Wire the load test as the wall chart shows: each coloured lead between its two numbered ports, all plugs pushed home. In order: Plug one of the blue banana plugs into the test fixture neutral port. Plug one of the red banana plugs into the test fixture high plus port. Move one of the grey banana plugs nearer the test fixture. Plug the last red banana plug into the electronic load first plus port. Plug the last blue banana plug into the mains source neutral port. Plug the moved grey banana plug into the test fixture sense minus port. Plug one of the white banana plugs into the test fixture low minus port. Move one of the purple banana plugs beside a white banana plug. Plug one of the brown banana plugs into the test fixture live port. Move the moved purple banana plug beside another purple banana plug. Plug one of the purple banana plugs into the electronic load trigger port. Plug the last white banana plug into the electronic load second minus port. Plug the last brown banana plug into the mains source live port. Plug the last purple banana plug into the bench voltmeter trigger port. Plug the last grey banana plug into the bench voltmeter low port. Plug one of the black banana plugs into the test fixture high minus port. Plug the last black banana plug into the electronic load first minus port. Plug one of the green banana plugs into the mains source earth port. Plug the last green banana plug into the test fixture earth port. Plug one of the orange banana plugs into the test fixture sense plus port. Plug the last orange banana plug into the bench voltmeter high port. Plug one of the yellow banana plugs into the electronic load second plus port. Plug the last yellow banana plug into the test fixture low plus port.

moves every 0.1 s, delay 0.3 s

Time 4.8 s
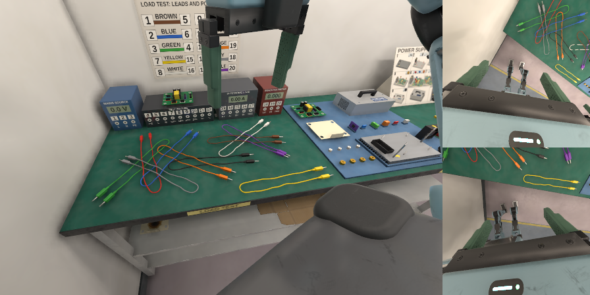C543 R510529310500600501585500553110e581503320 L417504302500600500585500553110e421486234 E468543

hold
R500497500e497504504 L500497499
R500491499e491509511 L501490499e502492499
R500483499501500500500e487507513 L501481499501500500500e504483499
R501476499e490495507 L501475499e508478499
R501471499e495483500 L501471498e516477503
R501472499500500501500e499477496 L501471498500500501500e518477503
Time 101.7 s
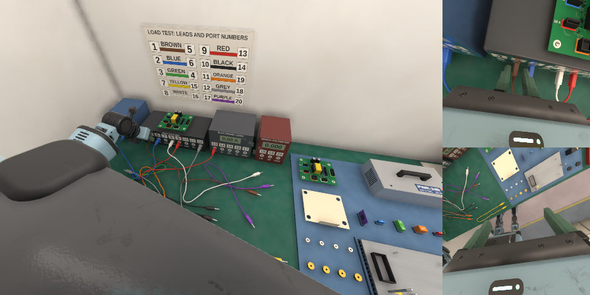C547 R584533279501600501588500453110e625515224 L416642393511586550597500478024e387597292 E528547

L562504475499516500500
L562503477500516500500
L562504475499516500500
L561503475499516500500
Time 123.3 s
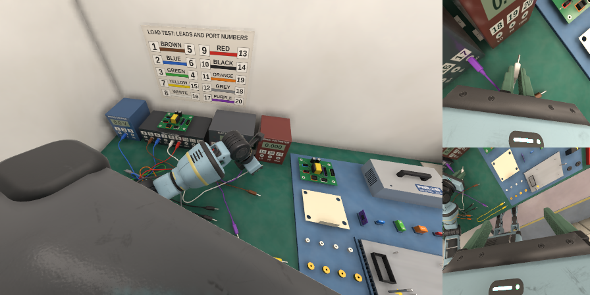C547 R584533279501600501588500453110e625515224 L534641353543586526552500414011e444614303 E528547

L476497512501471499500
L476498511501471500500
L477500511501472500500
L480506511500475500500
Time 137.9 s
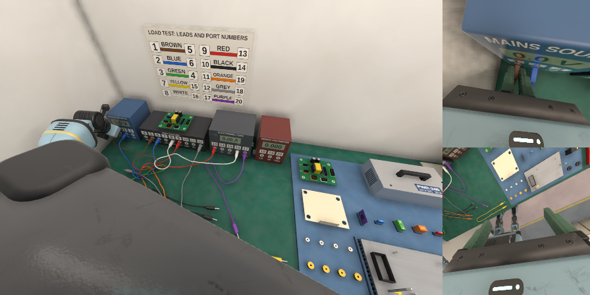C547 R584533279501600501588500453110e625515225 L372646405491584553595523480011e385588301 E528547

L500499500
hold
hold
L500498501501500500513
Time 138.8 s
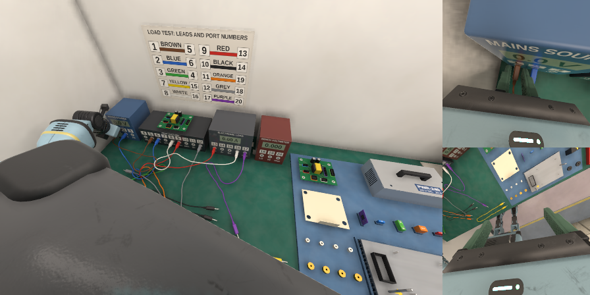C547 R584533279501600501588500453110e625515224 L372645405490583555595524481024e385588299 E528547

L499488485500503500500
L502480474500507500500e482502471
L505474465500511500500e482506462
L519478460499517500500e483505459
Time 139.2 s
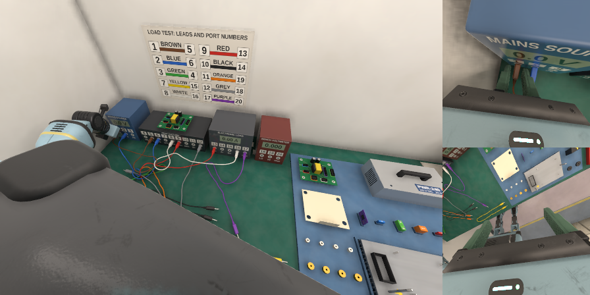C547 R584533279501600501588500453110e625515224 L372645404491583555595524480024e383588297 E528547

L542486460499524499500
L557494461497528497500
L561497461495530495500
L561497462493530493500
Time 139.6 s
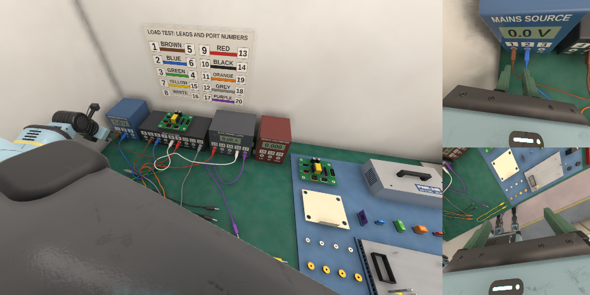C547 R584533279501600501588500453110e625515224 L377634388502583556589524461024e374590279 E528547

L561498461492530493500
L561499461491530494500
L561500460491531495500
L560501460492531496500
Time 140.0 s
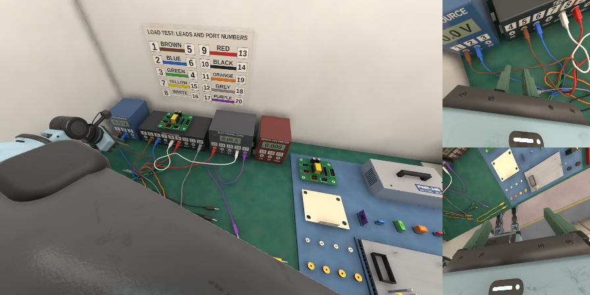C547 R584533279501600501588500453110e625515224 L399632373526585546570516430024e372589273 E528547

L559501460495530498500
L558502461497530499500
L558503460498530499500
L557504460499530500500
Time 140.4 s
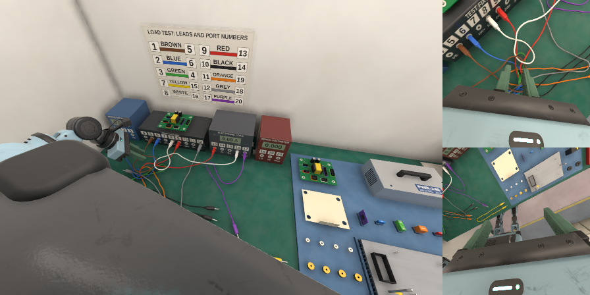C547 R584533279501600501588500453110e625515224 L424632357547586519533503406024e371588275 E528547

L557505461500530500500e516506527
L556506462500530500500e524515528
L556507461499530500500e532523527
L555507461499530500500e540529525
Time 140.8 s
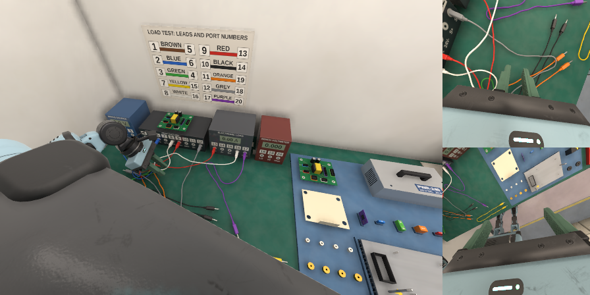C547 R584533279501600501588500453110e625515224 L449633340550586495490500400024e374587282 E528547

L555508462500530500500
L555509462500529500500
L555509463500529500500
L553510464500529500500
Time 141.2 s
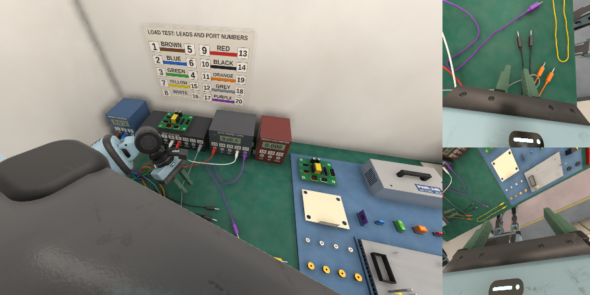C547 R584533279501600501588500453110e625515224 L473636323543586474448500414024e387596294 E528547

L551510465500528500500
L543508471500523500500
L532506478500517500500
L519505486500510500500e523500507
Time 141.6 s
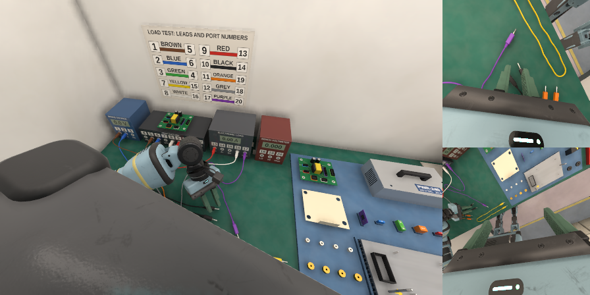C547 R584533279501600501588500453110e625515224 L497640307527587458417500445024e411607302 E528547

L508504492500504500500e507496507
L502503497e499497504
hold
hold
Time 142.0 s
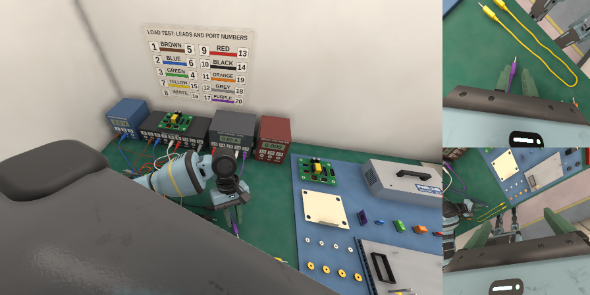C547 R584533279501600501588500453110e625515224 L511643297515587452405499469024e428610306 E528547

L500500501
L500504500
L501509499
L502516498
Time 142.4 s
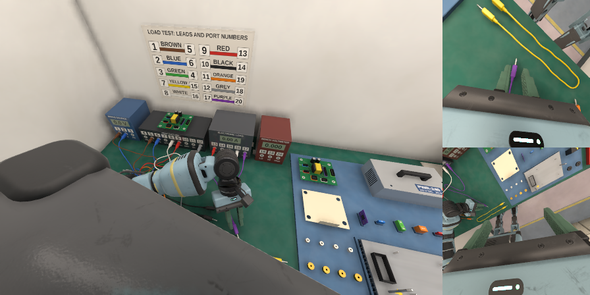C547 R584533279501600501588500453110e625515224 L511643296515587452405500470024e429609307 E528547

L502520498
L500519498
L500516499
L500511500
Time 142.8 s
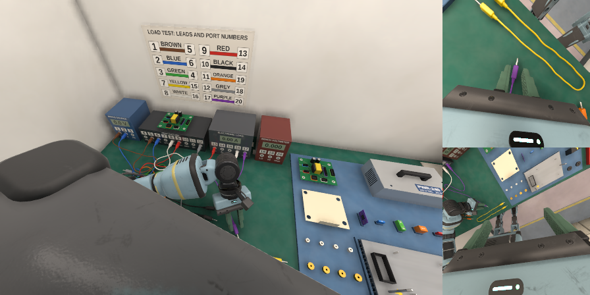C547 R584533279501600501588500453110e625515224 L512648296515587452405500470024e429610306 E528547

L500506501
L500505501501499500476
hold
hold
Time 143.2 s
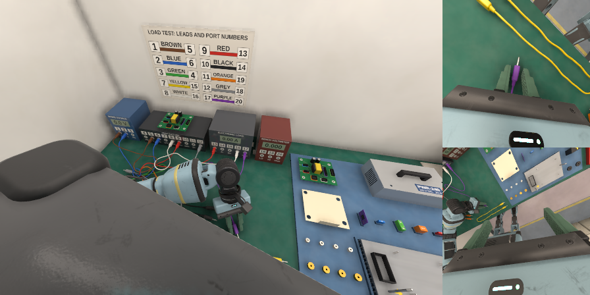C547 R584533279501600501588500453110e625515224 L512653295515586452405500470024e429612305 E528547

L501506500
hold
hold
L501498500500499500500
L502488501500496500500
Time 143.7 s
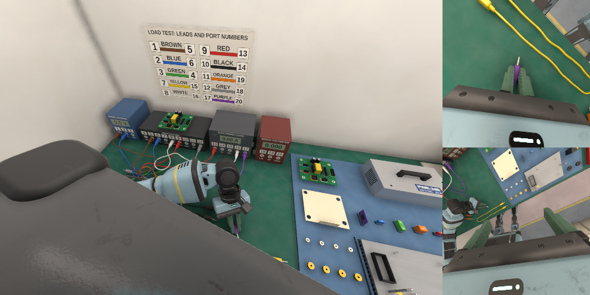C547 R584533279501600501588500453110e625515224 L512653295515587452405500469011e429612305 E528547

L505473504500490499500
L509465508500484499500
L515475514500478500500
L520489520500473500500
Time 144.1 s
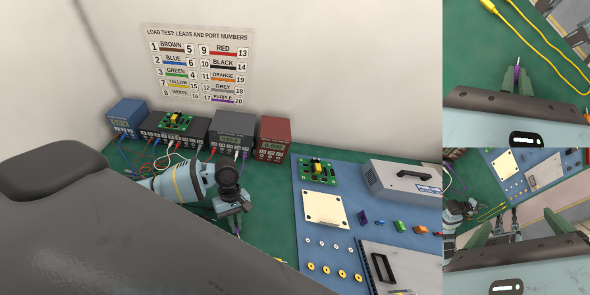C547 R584533278501600501588500453110e625515224 L513648296519587454407500463011e427611305 E528547

L522498523499471499500
L522499523500471499500
L522499523500471500500
L522498524500471500500
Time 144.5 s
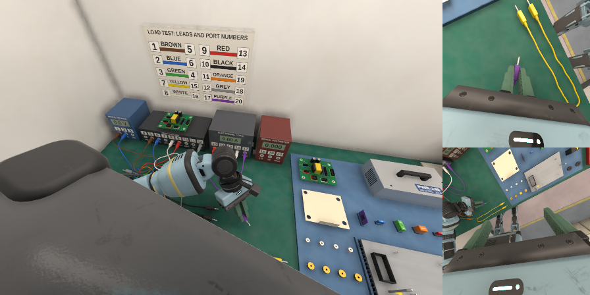C547 R584533279501600501588500453110e625515224 L519641302532587462424500435011e428611305 E528547

L521498525501471499500e513508490
L521499524501471499500
L520499524500470499500
L520499524500470499500
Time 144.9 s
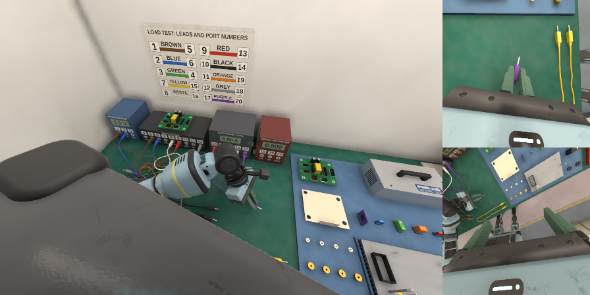C547 R584533279501600501588500453110e625515224 L529640313545586478458499409011e432613303 E528547

L520498525501471500500
L519498525501471500500
L518498525501471500500
L518499524500471499500
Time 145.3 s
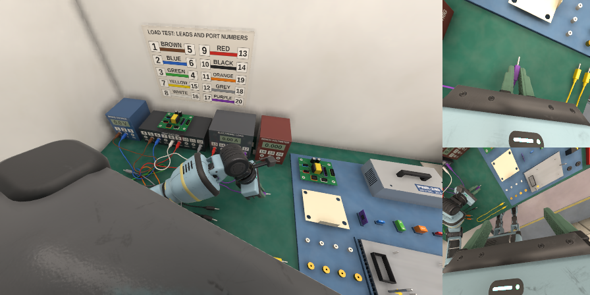C547 R584533279501600501588500453110e625515224 L538640323551586500501499400011e439617299 E528547

L518499524500471499500
L518499524501470500500
L517498524501470500500
L517498524501471500500
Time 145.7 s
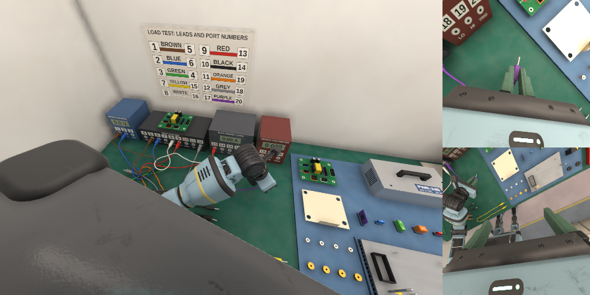C547 R584533279501600501588500453110e625515224 L546640334547586521542499409011e450618295 E528547

L516498524501471500500
L516499523501471500500
L515502523501472499500
L513506522501474499500
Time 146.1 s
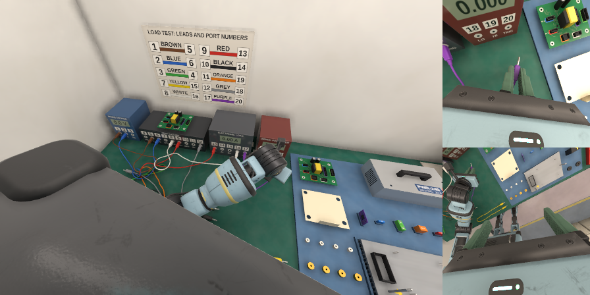C547 R584533279501600501588500453110e625515224 L553639344533586539577500436011e465616293 E528547

L508513517500480500500
L504517512500487500500
L501513508
L501504505
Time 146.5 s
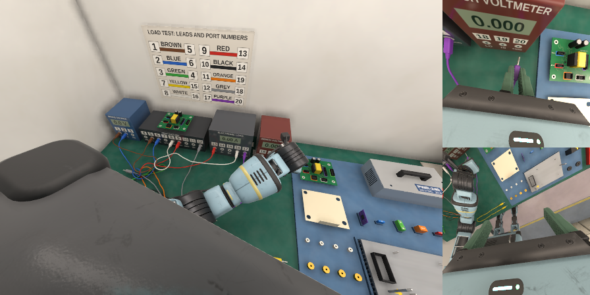C547 R584533279501600501588500453110e625515224 L559641353515585550596500471011e481609292 E528547

L501500502500500500500
hold
hold
hold
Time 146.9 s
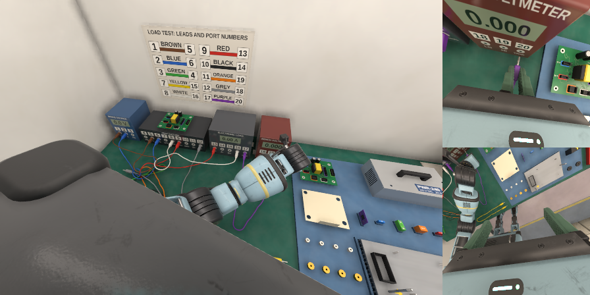C547 R584533279501600501588500453110e625515224 L560645356511585551598500478011e485605292 E528547

L501500503
L502500506500499500500
L503499508
L502500509
L501500510
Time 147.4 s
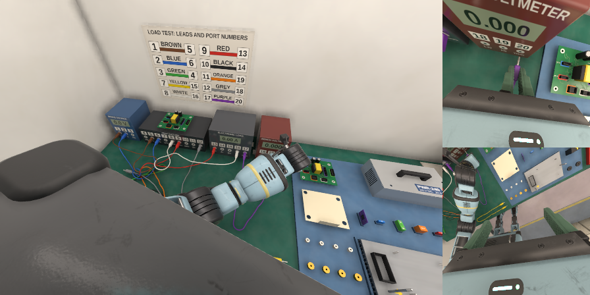C547 R584533279501600501588500453110e625515224 L560645357511585551598500479011e486605293 E528547

L502499510
L502499508
hold
hold
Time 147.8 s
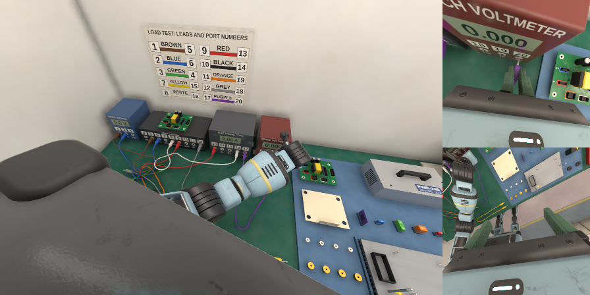C547 R584533279501600501588500453110e625515224 L561645360511586551598500480011e488602295 E528547

hold
L501500505
L502500508
L502500512
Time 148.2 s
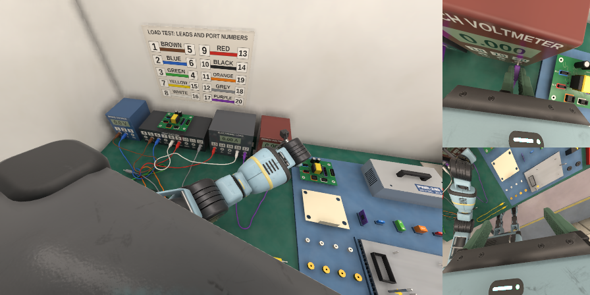C547 R584533279501600501588500453110e625515224 L561645362510586550598500480011e488601296 E528547

L503500515
hold
hold
L501500506
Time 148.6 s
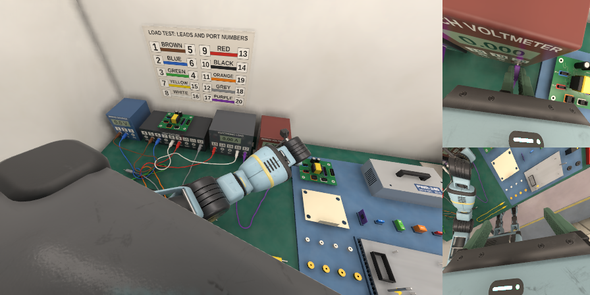C547 R584533279501600501588500453110e625515225 L562645363510587549598500480011e490599297 E528547

L500500502
hold
L500500502
hold
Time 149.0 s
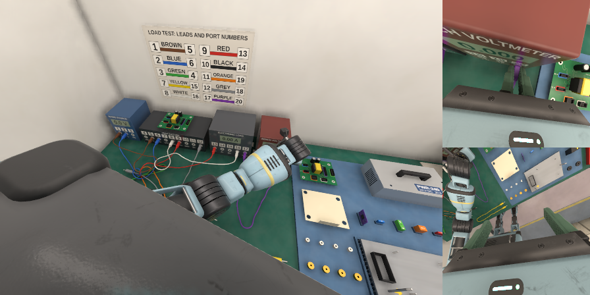C547 R584533279501600501588500453110e625515224 L562645363510586549598500480011e490598297 E528547

hold
L500500502501500500513
hold
hold
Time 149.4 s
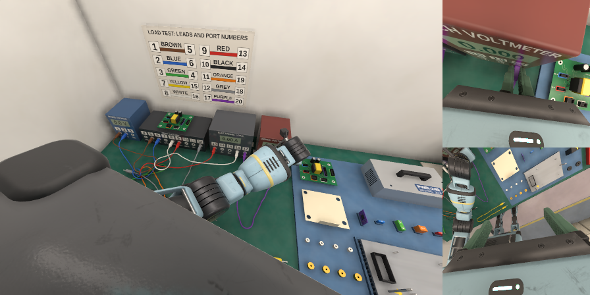C547 R584533279501600501588500453110e625515224 L562645363511586550598500479011e489599297 E528547

hold
L500499499
L499492496500499500500
L495485492500497500500
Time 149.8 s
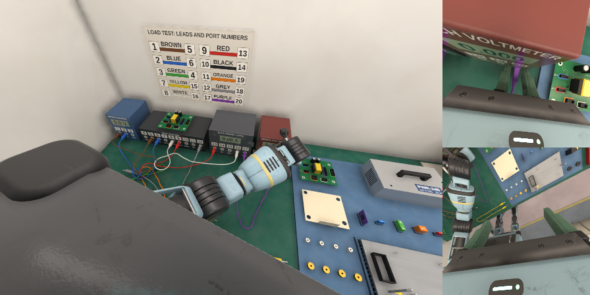C547 R584533279501600501588500453110e625515224 L562645364511586550598500479024e489599297 E528547

L480478488500493500500
L463477486500488500500
L447484491500485500500e470525494
L436494496500483500500e464525495
